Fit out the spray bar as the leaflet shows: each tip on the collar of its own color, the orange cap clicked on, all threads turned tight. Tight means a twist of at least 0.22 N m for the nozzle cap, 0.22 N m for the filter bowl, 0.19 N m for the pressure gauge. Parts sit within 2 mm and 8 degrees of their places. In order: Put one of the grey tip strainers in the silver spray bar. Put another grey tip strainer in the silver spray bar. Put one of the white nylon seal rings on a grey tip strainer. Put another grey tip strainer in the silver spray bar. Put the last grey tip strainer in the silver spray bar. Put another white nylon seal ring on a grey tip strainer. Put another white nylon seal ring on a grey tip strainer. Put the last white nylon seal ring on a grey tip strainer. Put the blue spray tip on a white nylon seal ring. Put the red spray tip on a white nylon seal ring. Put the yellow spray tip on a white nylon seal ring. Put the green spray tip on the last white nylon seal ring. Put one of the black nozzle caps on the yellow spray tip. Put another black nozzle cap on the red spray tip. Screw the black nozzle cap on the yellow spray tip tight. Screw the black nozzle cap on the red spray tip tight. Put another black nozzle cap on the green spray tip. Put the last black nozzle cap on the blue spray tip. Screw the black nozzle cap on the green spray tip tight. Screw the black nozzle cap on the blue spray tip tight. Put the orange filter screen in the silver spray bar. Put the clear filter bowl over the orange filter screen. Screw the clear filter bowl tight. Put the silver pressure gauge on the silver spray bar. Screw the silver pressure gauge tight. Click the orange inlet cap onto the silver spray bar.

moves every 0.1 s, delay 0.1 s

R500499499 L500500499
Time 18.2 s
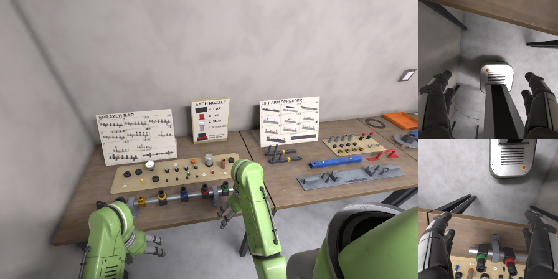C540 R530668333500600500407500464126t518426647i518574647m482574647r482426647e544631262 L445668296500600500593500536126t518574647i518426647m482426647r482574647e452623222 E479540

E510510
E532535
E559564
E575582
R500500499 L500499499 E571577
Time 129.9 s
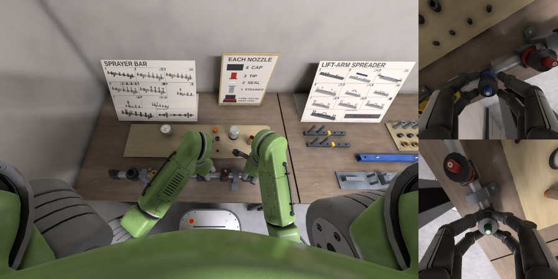C563 R543673300500600500545500589015t519484645i518515645m482515646r482485645e555635228 L494674301500600500586500450030t519523646i518477647m482477647r482523647e448618239 E500563

Rt500495500i500506500m500506500r500494500 L499500500
Rt500495501i500507501m500508500r500492501
Ri500506501m500509501
Rt500498501m500505501r500497501
Rm500501501r500500501
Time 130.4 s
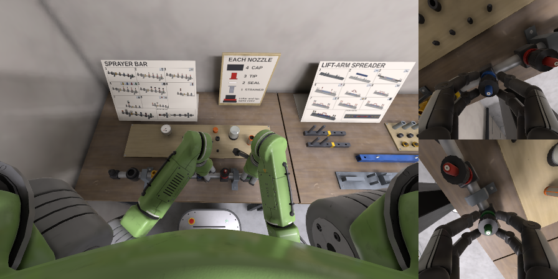C563 R543673301500600500545500589027t519478646i518522646m482523646r482477646e555635229 L493674301500600500586500450030t519523646i518477647m482477647r482523646e448618239 E500563

hold
Rm500499500
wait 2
R500499499500476500500 L499500500500478500500
R500499499500453500500 L499500500500455500500
R500500500500444500500 L500499500500447500500
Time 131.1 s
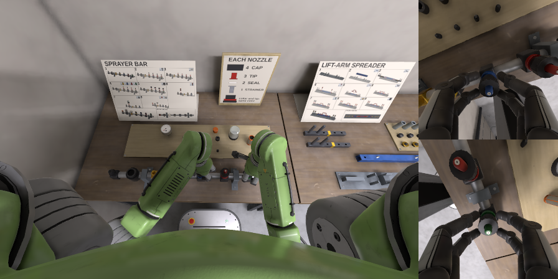C563 R543673300500600500513500599029t519478646i518523646m482523647r482477647e555634228 L493674301500600500598500480030t519523646i518477647m482477647r482523646e448620239 E500563

R500500500500443500500 L501499499500446500500
R500500499500442500500 L500499500500446500500
R499500499500443501500 L500500500500446500500
R500500500500443501500 L500500499500446500500
R500499500501442500500 L500500499500446500500
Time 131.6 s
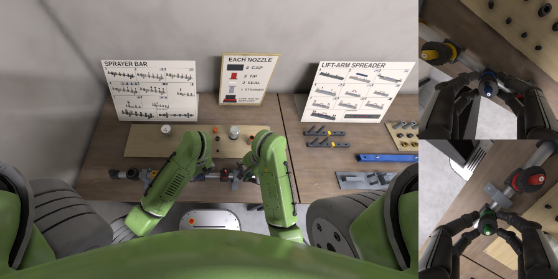C563 R543673301499600499420500560029t519478646i518523646m482523647r482477647e555629227 L493674301500600500570500571030t519523646i518477647m482477647r482523646e449625240 E500563

R500499499501442500500 L500500500500446500500
R500500499500443500500 L500500500500446500500
R500500500500443500500e501489498 L500499499500446501500
R499500500500443500500 L500499499500447500500
R500500500501443500500 L500499500500446500500
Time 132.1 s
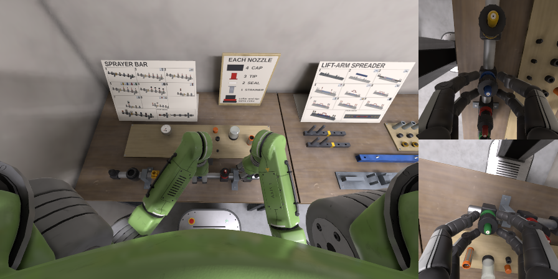C563 R543674301500600499409499458029t519478646i518523646m482523647r482477647e555625226 L493674301500600500478500598030t519523646i518477647m482477647r482523646e449630240 E500563

R500500499501443500500e500501498 L499500500500446500500e502504502
R500499499501443500500 L500500499500446500500
R500499500500443500500 L500500499500446500500
R500500499500443500500e500501501 L500499500500447500500e501504502
R500500499500443500500t500503500i500498500m500497500r500503500 L500500500500447500500
